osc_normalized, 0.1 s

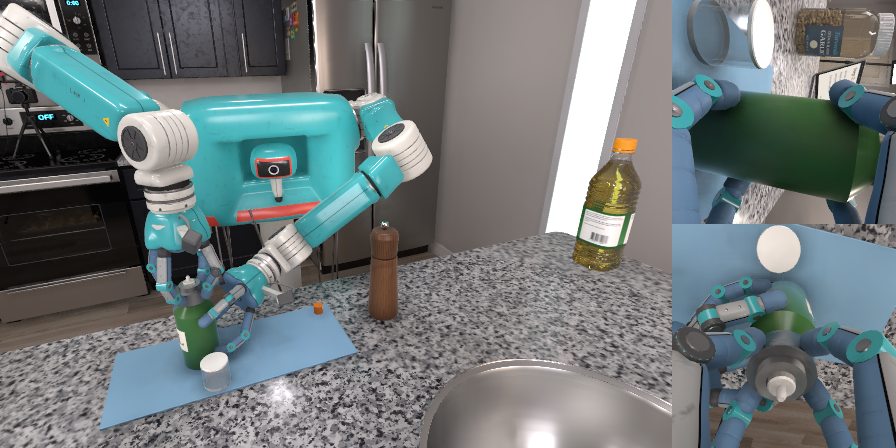R 506 -193 130, 1 0 -100, -48 -88 0, 37, tips 0 -24 122, 22 0 122, 0 26 122, -28 0 123. L 501 -190 58, 59 -77 -25, 67 30 68, 72, tips 0 45 123, 43 0 123, 0 -41 123, -41 0 123. Base. Camera 1014 -120 410, -89 26 -37, 29 96 -3

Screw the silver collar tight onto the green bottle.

[0.000, 0.000, 0.000, 0.000, 0.000, 0.000, 0.65, 0.000, -0.029, 0.013, 0.031, -0.003, 0.016, -0.003, 0.038, 0.019, -0.038, -0.003, 0.016, 0.000, 0.000, 0.000, 0.000, 0.000, 0.000, 0.09, 0.000, 0.000, 0.000, 0.000, 0.000, 0.000, 0.000, 0.000, 0.000, 0.000, 0.000, 0.000, 0.000, 0.000, 0.000]
